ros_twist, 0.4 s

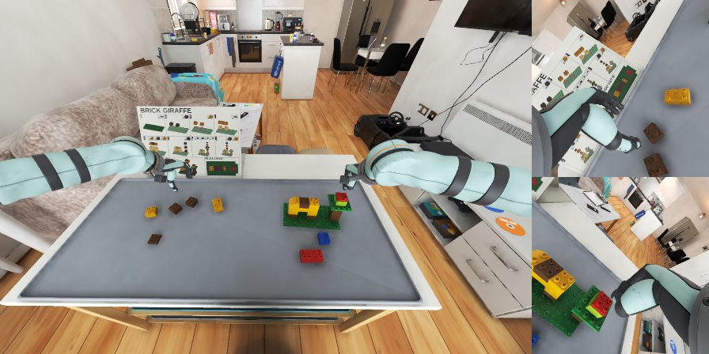R 559 -243 159, 0 0 -100, 99 -10 0, 0, tips 25 45 71, 14 46 106, 5 37 69. L 623 282 123, 0 0 -100, -93 37 0, 55, tips 12 -5 104, 18 -73 106, 3 -74 105. Base. Head 0 31. Camera 189 0 553, 73 0 -68, 0 -100 0

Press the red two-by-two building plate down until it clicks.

right_twist: {linear: {x: 0.000, y: 0.002, z: -0.013}, angular: {x: 0.00, y: 0.02, z: 0.00}}
right_gripper: {position: 0.000}
right_thumb: {thumb_x: 0.001, thumb_y: -0.001, thumb_z: -0.003}
right_index: {index_x: -0.002, index_y: -0.001, index_z: -0.002}
right_middle: {middle_x: -0.001, middle_y: 0.001, middle_z: -0.008}
left_twist: {linear: {x: 0.000, y: 0.000, z: 0.000}, angular: {x: 0.00, y: 0.00, z: 0.00}}
left_gripper: {position: 0.055}
left_thumb: {thumb_x: 0.000, thumb_y: 0.000, thumb_z: 0.000}
left_index: {index_x: 0.000, index_y: 0.000, index_z: 0.000}
left_middle: {middle_x: 0.000, middle_y: 0.000, middle_z: 0.000}
cmd_vel: {linear: {x: 0.000, y: 0.000}, angular: {z: 0.000}}
head: {pan: 0.00, tilt: 0.00}
